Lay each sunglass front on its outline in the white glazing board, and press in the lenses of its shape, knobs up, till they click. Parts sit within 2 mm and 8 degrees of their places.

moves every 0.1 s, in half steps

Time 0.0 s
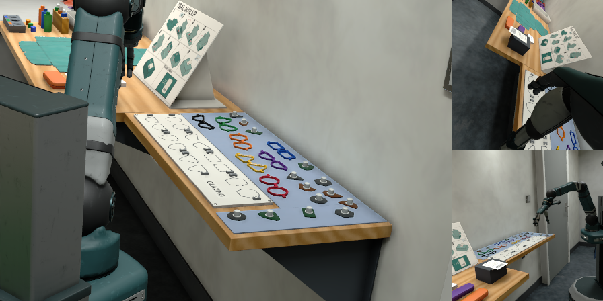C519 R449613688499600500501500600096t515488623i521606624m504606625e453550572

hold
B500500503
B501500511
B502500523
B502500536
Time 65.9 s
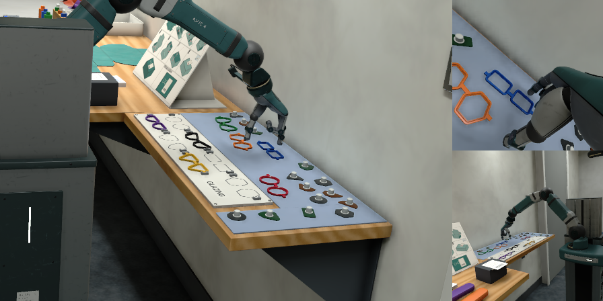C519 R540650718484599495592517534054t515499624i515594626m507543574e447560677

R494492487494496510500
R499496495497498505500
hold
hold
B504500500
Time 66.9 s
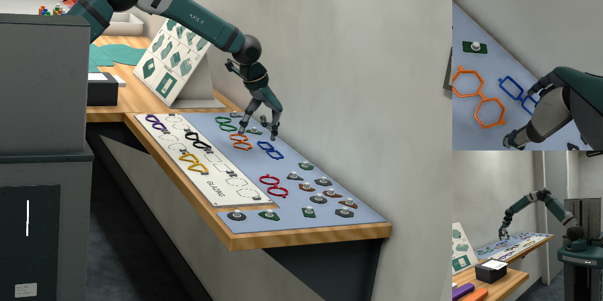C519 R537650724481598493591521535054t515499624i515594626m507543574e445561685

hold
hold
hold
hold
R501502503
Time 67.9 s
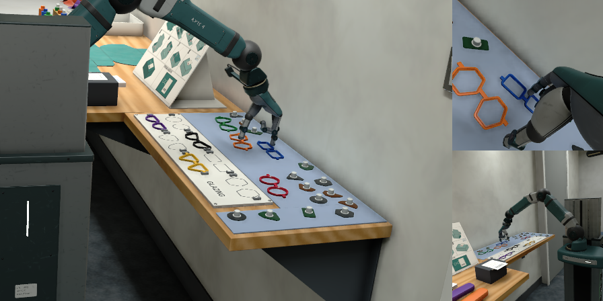C519 R537654725481598492591521536054t515499624i515594626m507543574e446562685

R500516500
R498510499
R497504498
R494502499
R490500497
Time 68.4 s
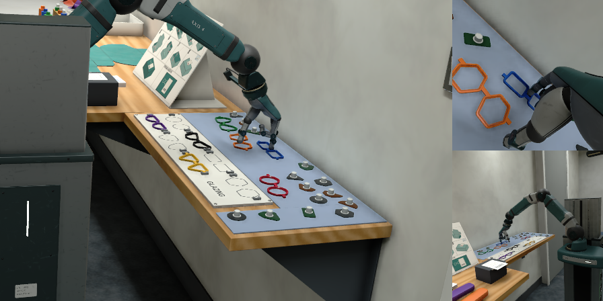C519 R536656724481598493591521536054t515499624i515594626m507543574e446562685

R487500495
R487500495
R490500497
R498498499
R502496501t500504500i500496500
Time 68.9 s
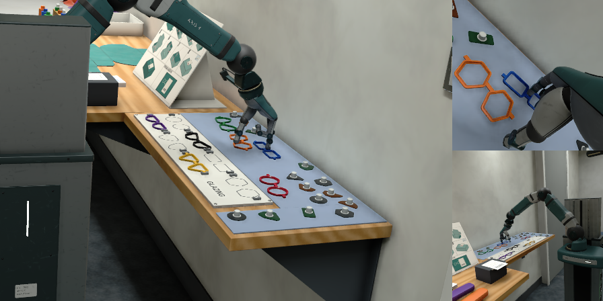C519 R534655724481598493591520536054t515499624i515594626m507543574e444560685

R502492501t500508495i500490490
R502484501t500512488
R501478498t501512483i501489483
R501476498t501510486i501490489
R502482501t501512492i501490493
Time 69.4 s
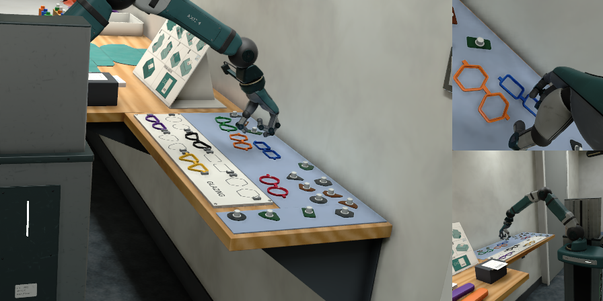C519 R535651724481598493591520536028t517516608i516576609m507543574e443560684

R502490501501502498500t500510497i501491498
R503498499503504495500t501512499i501489499
R505502499505506491500i501495500
R507506500506506490500i501495500
R509510501506506490500t500497500i500499499
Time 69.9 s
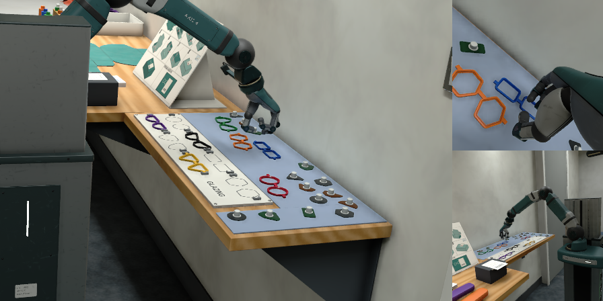C519 R536651724487599497594513533010t518530606i518565608m507543574e442558683

R510510499508506491500t499499499i501491497m500500498
R510508499508508491500t500501500i500499500m499500500
R509508501509506489500i500500501
R509510501507506488500t501505499i500498500m500501500
R510510499509506489500t501501500i500501501m500500501
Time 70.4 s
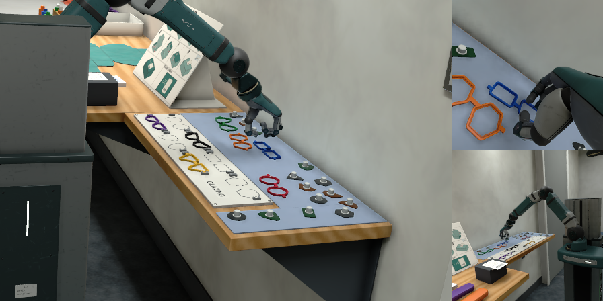C519 R539654724496600505596502527006t518531606i518562607m506543573e442558683

R510508499509506489500
R507508500508506491500t500499501m500500501
R505508499507504492500
R505506499504502493500
R503502499502502497500
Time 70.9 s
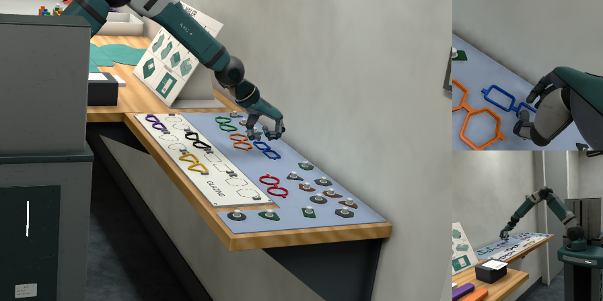C519 R541655724504599511597494523008t518531607i518563608m506543574e442558683

hold
R500500500
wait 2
R501504505498498499500
R503506511498496499500
R502512513498494499500
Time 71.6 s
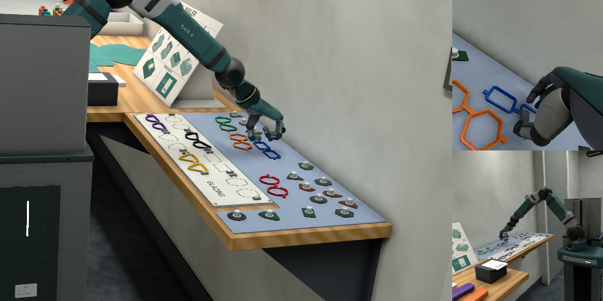C519 R542656725504599510597493525008t518531607i518563608m506543574e443559683

R501518510498496499500
R501524505
R501526503
R498526499
R498522499
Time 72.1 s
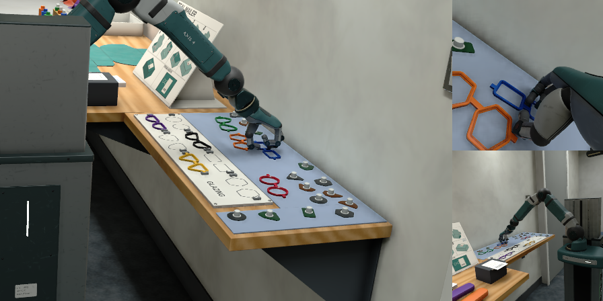C519 R542663726505599510596493526008t518531607i518563608m506543574e445561685

R500514500
R500510500
hold
Rt500504501i500495500
hold
Rt500504501i501495500
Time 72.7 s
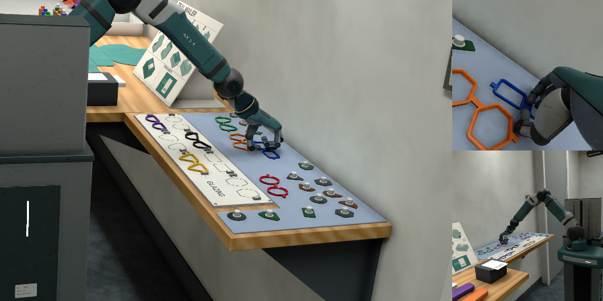C519 R542663726505599510596493526003t518534606i518560608m506543574e446562685

Rt500501501i501495500
Rt500497501i501495500
Ri500495500
Ri500495500
Rt500502500i500498499
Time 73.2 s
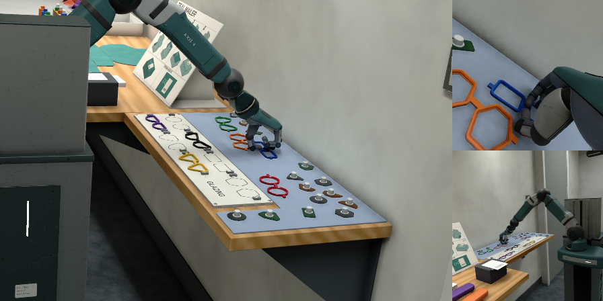C519 R542663726505599510596493526000t518533605i519554608m506543574e446562685

Ri500498498m500500498
Rt500504499i500498498m500500497
hold
R500508500i500497499m500500498
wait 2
R498504499t500501500i500499500
